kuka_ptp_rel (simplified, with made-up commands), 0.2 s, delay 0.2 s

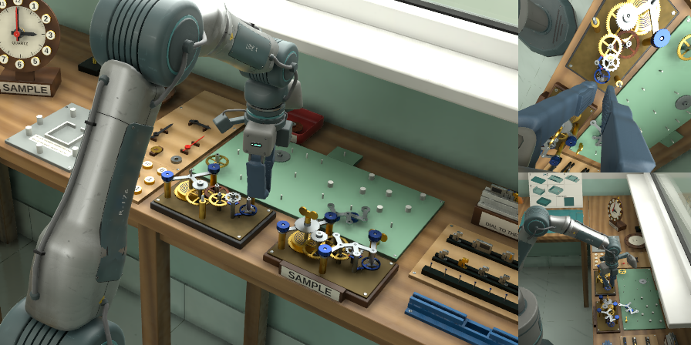R joints 9 25 99 0 56 75, 569 -88 61, 1 0 -100, 100 9 1, 14. Torso joints 25. Base. Camera -617 -439 934, 79 24 -56, 32 -95 5

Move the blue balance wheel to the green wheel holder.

PTP_REL {A1 -0.12, A2 -0.15, A3 0.18, A4 -0.20, A5 -0.20, A6 0.15}
